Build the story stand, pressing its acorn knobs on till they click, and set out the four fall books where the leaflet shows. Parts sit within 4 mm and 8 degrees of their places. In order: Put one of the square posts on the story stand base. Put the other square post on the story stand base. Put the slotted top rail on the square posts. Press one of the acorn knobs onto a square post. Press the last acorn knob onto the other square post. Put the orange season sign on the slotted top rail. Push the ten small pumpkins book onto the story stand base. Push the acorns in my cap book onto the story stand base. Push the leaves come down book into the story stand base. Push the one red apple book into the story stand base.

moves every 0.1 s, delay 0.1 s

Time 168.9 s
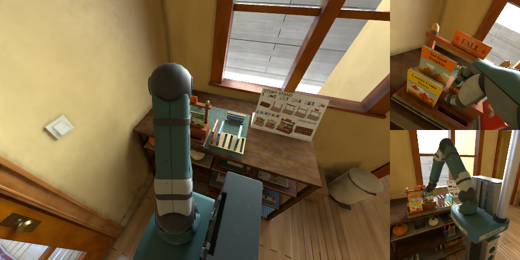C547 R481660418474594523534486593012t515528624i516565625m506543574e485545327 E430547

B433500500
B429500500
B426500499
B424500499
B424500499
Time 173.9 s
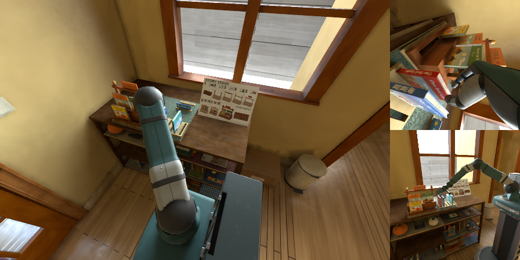C547 R430670458532576556413500550012t515528624i515566625m506543574e463573350 E430547

R500516500
R500509500
hold
hold
Rt500504500i501495500
hold
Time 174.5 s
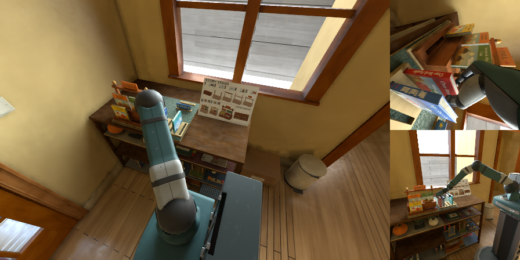C547 R430675458532576556413500550012t515528624i515566625m506543574e463577352 E430547

Ri501495500
Rt500503500i500495500
Rt500503500i500495500
Rt500501501i500498500
Rt500502499i500496498m500500499
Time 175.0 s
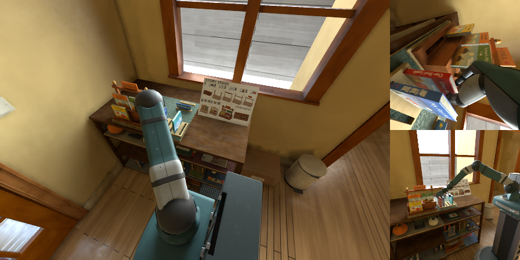C547 R430675458532576556413500550004t515532624i516559626m506543574e463577352 E430547

Rt500507498i501493497m500500497
Rt501510496i502490496
Rt501510497m500500497
Rt501510497m500500497
Rm500500497
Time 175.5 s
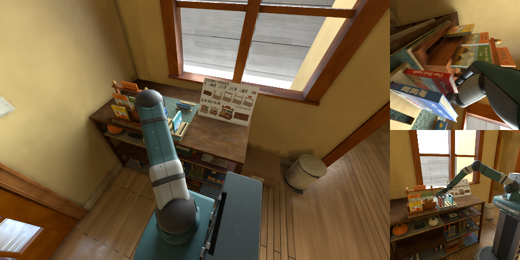C547 R430675458532576556413500550003t515533624i516557625m506544571e463577352 E430547

Rm500500497
R500500499m500500497
R500499499
R500493500m500500497
R500485500
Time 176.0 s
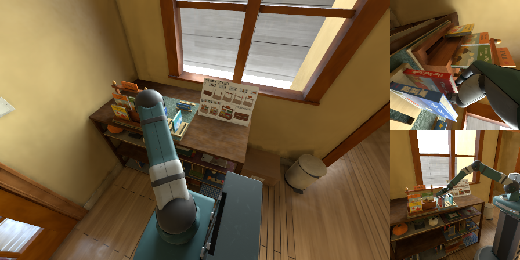C547 R430675458532576556413500550003t515533624i516557625m506544567e463577352 E430547

R500475500m500500497
R500469499
R500458500
R500450500m500501499
R501444500
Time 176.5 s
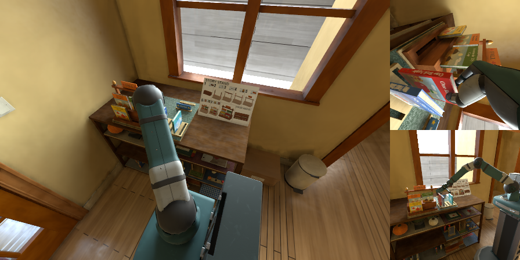C547 R430662458532576556413500550003t515533624i516557625m506544563e464570348 E430547

R501441500
R503442498499503502500
R506448495497506506500
R512465490494514514500
R518483485492521521500
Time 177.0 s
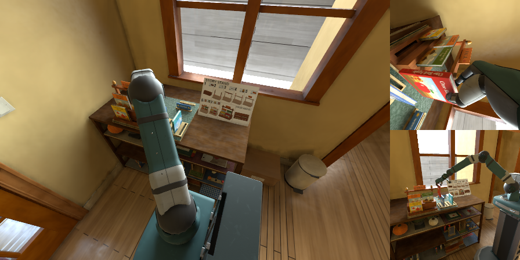C547 R431634457531578554415497553003t515533624i516557625m506545563e468558339 E430547

R523494482490525524500
R524496481490525525500
R523497480491526525500
R523498480491526525500
R524498480491527525500
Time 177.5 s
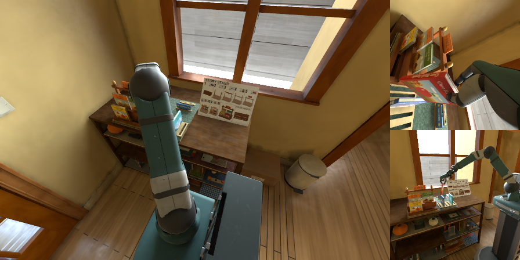C547 R441630447512594530449480584003t515533624i516557625m506545563e474549331 E430547

R524498480492527525500
R524498479493527525500
R524498479493527525500
R523498480493526524500
R521499482494524522500
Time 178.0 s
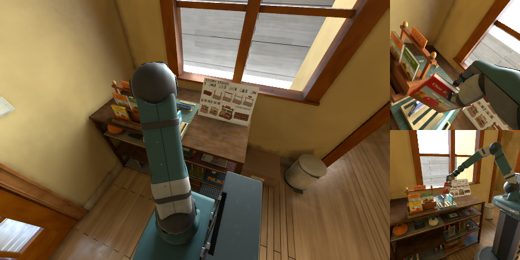C547 R451629436479596519503481598003t515533624i516557625m506545563e480543322 E430547

R516499486496518516500t503510497i501492498
R511500491497512510500
R505499496498506505500
hold
hold
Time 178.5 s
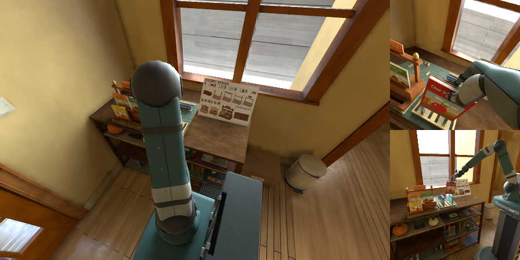C547 R457629430461589521534493594003t516533624i516558626m506545563e482540316 E430547

hold
B505500500
B515500500
R499500500 B528500500
B539500500
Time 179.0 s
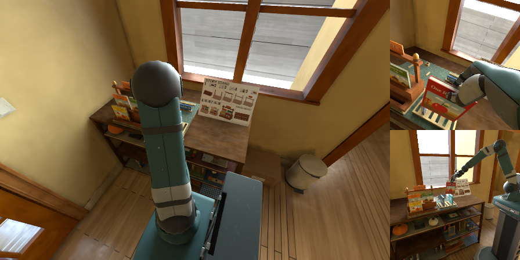C547 R457628430460589521534493594003t516533624i516558626m506545563e481540317 E430547

B548500499
B556500499
B562500499
B568500500
B571500499
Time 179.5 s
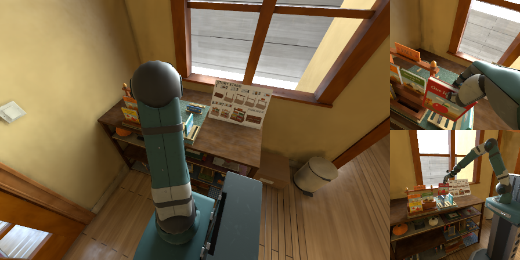C547 R457629430461589521534493594003t516533624i516558626m506545563e482540316 E430547

B572500499
B570500499
B566500500
B562500500
B555500499
